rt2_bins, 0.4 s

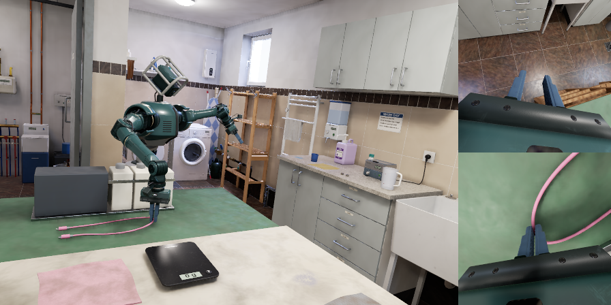R 439 -624 887, -1 -3 -100, -92 -39 2, 5. L 490 234 1125, 58 26 -77, 41 -91 0, 34. Base. Camera 1104 -1663 1405, -33 93 -18, 93 36 10

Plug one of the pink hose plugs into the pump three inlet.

0 184 173 127 117 123 133 255 128 128 128 128 128 128 177 128 128 128
